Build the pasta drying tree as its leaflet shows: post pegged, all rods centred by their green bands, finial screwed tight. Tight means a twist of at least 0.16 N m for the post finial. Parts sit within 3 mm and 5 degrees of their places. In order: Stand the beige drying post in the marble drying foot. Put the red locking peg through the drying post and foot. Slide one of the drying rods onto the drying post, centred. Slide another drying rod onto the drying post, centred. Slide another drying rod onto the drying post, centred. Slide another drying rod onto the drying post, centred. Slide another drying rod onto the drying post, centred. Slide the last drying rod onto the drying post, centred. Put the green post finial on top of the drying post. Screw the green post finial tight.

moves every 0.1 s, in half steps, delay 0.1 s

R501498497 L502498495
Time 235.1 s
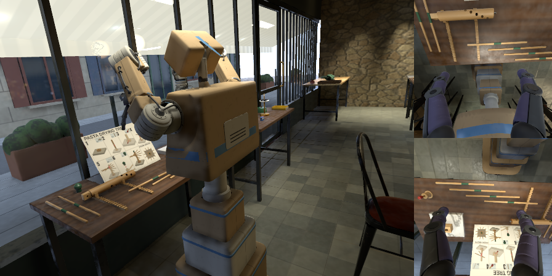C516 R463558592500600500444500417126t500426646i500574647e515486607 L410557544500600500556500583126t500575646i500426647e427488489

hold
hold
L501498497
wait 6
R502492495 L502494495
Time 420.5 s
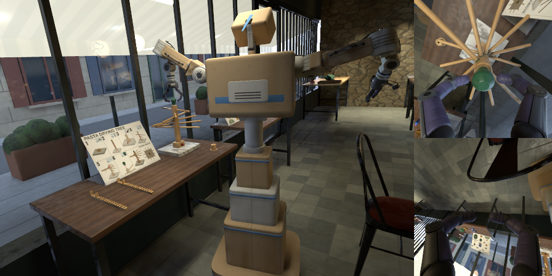C516 R715560587503584555419534453023t500480630i500519630e673490510 L436554688500600500402500480047t500532630i500469631e437469636

L499498498500390500500e503498501
L499498498502388499500e500502500
L499498498502388499500e500498500
L499498498499392498500
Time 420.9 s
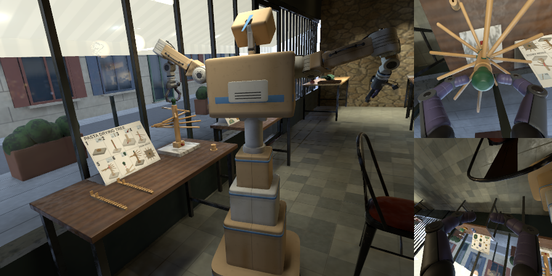C516 R715560588503584555419534453023t500480630i500519630e673490510 L436554689500600500441500419047t500532630i500469631e437469636

L499498498499408498500e504498503
L499498498500452500500
L499496498
hold
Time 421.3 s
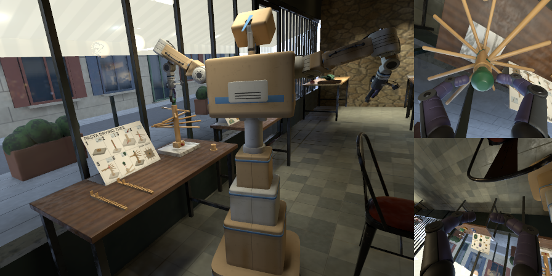C516 R715560588503584555419534453023t500480630i500519630e673491510 L436554689500600500491500400047t500532630i500469631e438468636

L499498498502500499500
hold
L499498498500500500500
hold
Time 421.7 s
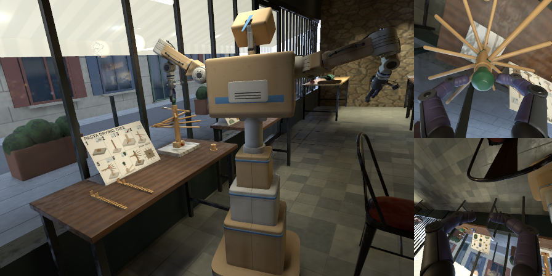C516 R715560587503584555419534453023t500480630i500519630e673490510 L436554689500600500491500400047t500532630i500469631e437469636

hold
Lt500497500i500505500
hold
Lt500496500i500505500
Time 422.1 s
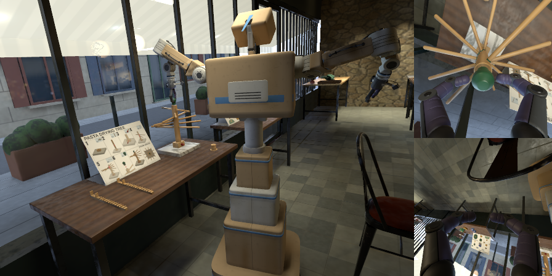C516 R715560588503584555419534453023t500480630i500519630e673491510 L436554689500600500491500400042t500530630i500472631e438468636

Lt500494500i500505500
Li500505500
Li500505500
Lt500498498i500507497
Lt500492495i500515492
Lt500487492i500522487
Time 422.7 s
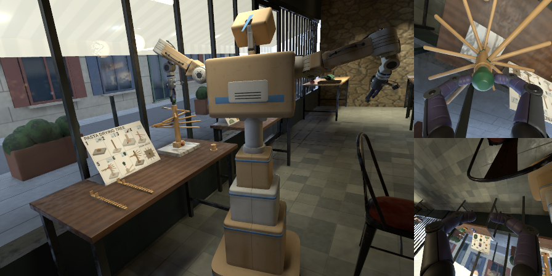C516 R715560587503584555419534453023t500480630i500519630e673491510 L436554689500600500491500400034t500525631i500475631e438468636

hold
L499498498500518500500t500486494i500522489
L498496497500562500500t500486494
L498496497500598500500
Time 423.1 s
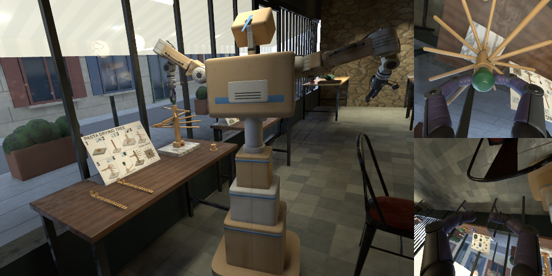C516 R715560588503584555419534453023t500480630i500519630e673491510 L436554689500600500485500401031t500524629i500477629e438468636

L501498497502610499500
L501498497502610499500e518476499
L498498497500612500500
L498498497500612500500
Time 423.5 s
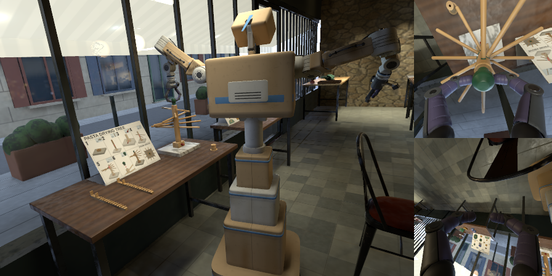C516 R715559587503584555419534453023t500480630i500519630e673490510 L436554688500600500414500449031t500524629i500477630e442463636

L498498497500614500500
L499498498502612499500
L499498498502612499500e509492500
L498498497500612500500e502500499
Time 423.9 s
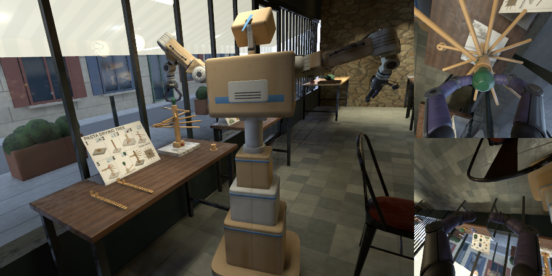C516 R715560588503584555419534453023t500480630i500519630e673490510 L436554688500600500402500522031t500524629i500477630e445460637

L498498497500612500500
L497498499500612500500e500500500
L499498498500612500500
L499498498502614499500e497500499
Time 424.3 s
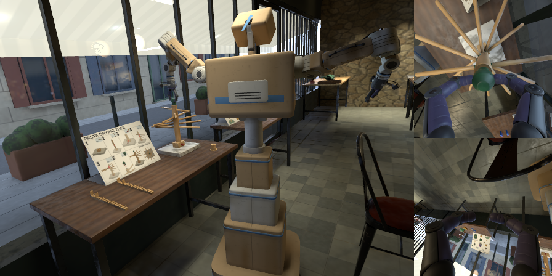C516 R715560588503584555419534453023t500480630i500519630e673490510 L436554688500600500452500588031t500524629i500477630e446460637

L499498498500612500500e492504498
L499498498500610500500
L499498498500612500500e503500501
L499498498500614500500e499502498
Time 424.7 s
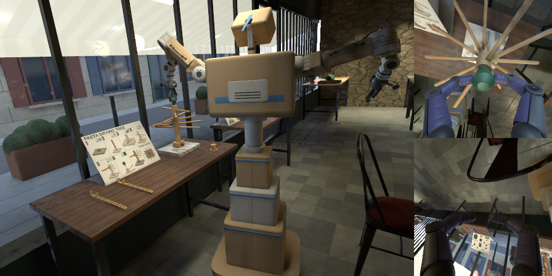C516 R715560587503584555419534453023t500480630i500519630e673490510 L436554689500600500535500594031t500524629i500477630e446459637

L497498499500614500500e500500500
L497498499500610500500e498502501
L499498498500610500500
L499498498500612500500
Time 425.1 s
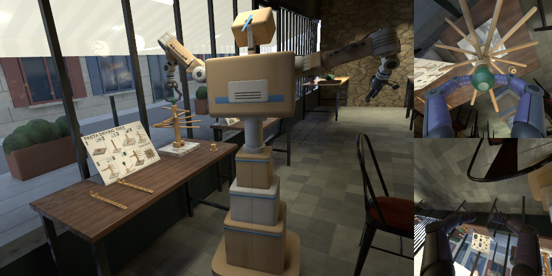C516 R715560588503584555419534453023t500480630i500519630e673490510 L436554689500600500594500535031t500524629i500477630e446460637

L501498497502612499500
L501498497502594499500
L498498497500550500500
L496498497500516500500
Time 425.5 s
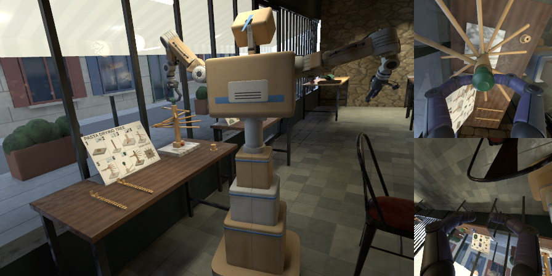C516 R715560588503584555419534453023t500480630i500519630e673490510 L436554689500600500590500457031t500524629i500477630e450457638

hold
L499498498
Lt500491496i500514494
Lt500498499i500503499
Lt500502500i500499500
Lt500504500i500497500
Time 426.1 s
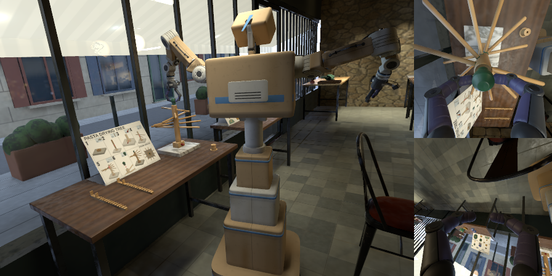C516 R715560588503584555419534453023t500480630i500519630e673490510 L436554689500600500587500450032t500525629i500477630e450457638

Lt500507500i500494500
Lt500507500i500493500
Lt500503500
Li500498500
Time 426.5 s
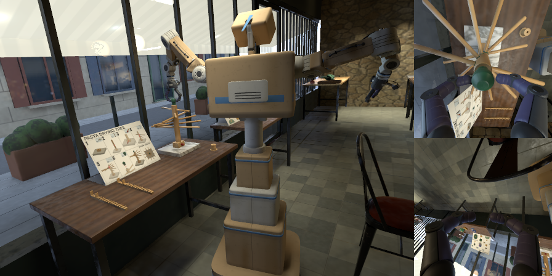C516 R715560588503584555419534453023t500480630i500519630e673490510 L436554689500600500587500451046t500532629i500470630e450457638

L499498498500484500500t500499501
L497498499500442500500
L497498499500408500500
L496498497500396500500
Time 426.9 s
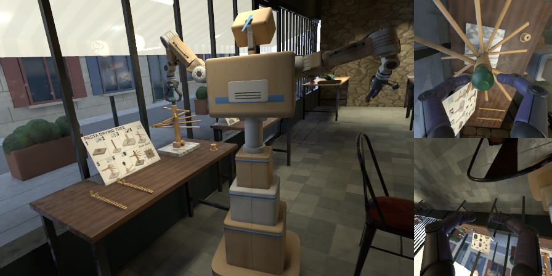C516 R715560588503584555419534453023t500480630i500519630e673490510 L436554689500600500595500469046t500532630i500469630e449457638

L496498497500396500500
L499498498500396500500
L499498498500394500500
L498498497500396500500
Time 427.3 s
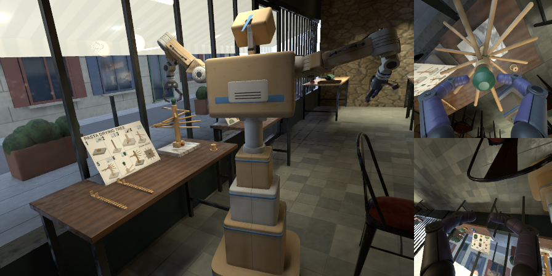C516 R715560587503584555419534453023t500480630i500519630e673490510 L436554689500600500584500555046t500532630i500469630e443462637

L500498496500394500500
L500498496500394500500
L499498498500396500500
L499500498500394500500
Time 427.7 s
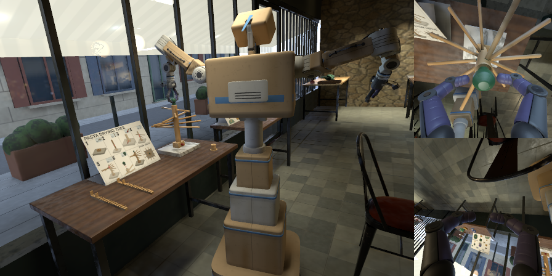C516 R715560587503584555419534453023t500480630i500519630e673490510 L436554689500600501518499598046t500532630i500469630e439466635

L499498498498396501500
L501498497499396498500
L501498497500396500500e491510500
L501498497500394500500e498504501
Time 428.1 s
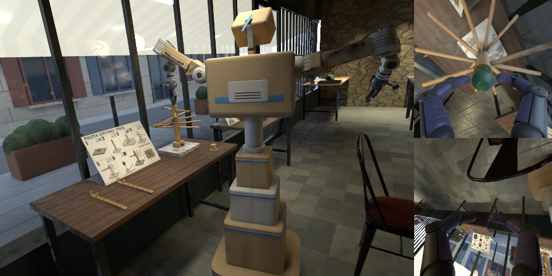C516 R715560588503584555419534453023t500480630i500519630e673490511 L436554689500600500451500587046t500532630i500469630e437469635

L501498497500392500500e501500502
L501498497499394498500e501500502
L499498498500396500500e501498502
L499500498500394500500e501500502
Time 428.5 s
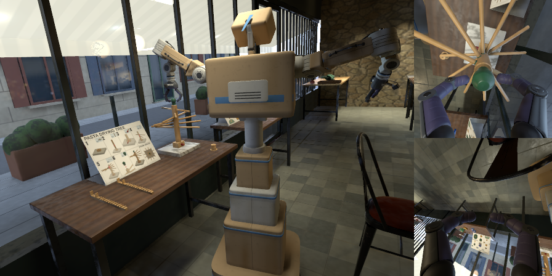C516 R715560587503584555419534453023t500480630i500519630e673490510 L436554688500600500403500524046t500532630i500469630e437469636

L499498498500396500500e501500502
L499498498500394500500e501502502
L499498498500394500500e501498502
L499498498500394500500
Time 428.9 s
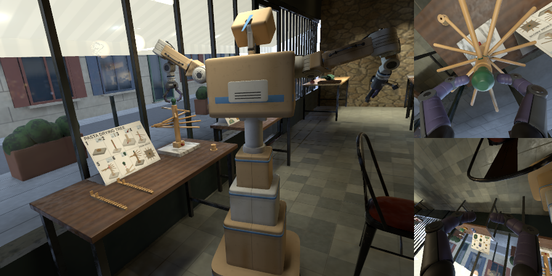C516 R715560588503584555419534453023t500480630i500519630e673490510 L436554689500600500421500439046t500532630i500469630e437469636

L499498498500394500500e500500500
L500498500502394499500e502498499
L500496500502414499500e504494500
L499498498500452500500
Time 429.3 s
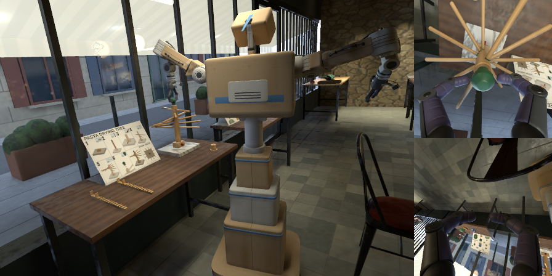C516 R715560588503584555419534453023t500480630i500519630e673490511 L436554689500600500480500402046t500532630i500469630e437469636

hold
hold
Lt500498500i500503501
Lt500497500i500505501
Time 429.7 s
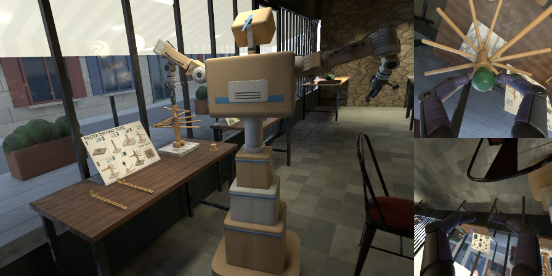C516 R715560588503584555419534453023t500480630i500519630e673490510 L436554689500600500501500400046t500532630i500469630e437469636

Lt500497500
Lt500494500i500505500
Li500505500
Lt500496500i500505500
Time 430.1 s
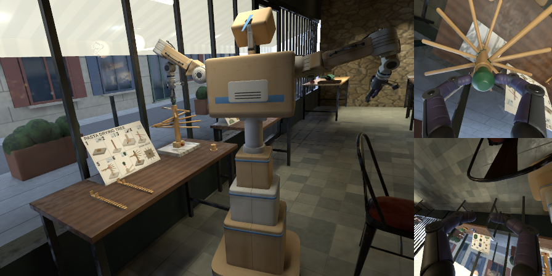C516 R715560587503584555419534453023t500480630i500519630e673490510 L436554689500600500501500400035t500526631i500475631e437469636

Lt500500499i500503498
Lt500494496i500512494
Lt500488494i500520489
Lt500486493i500522488
L499496498502502499500t500485493i500522488
L499496498502538499500i500522489
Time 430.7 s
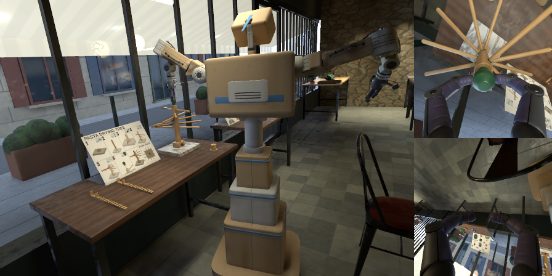C516 R715560588503584555419534453023t500480630i500519630e673490510 L436555689500600500500500400031t500525629i500477630e437469636

L500496496500584500500
L500496496500606500500
L499496498500610500500e521476500
L498496497500612500500
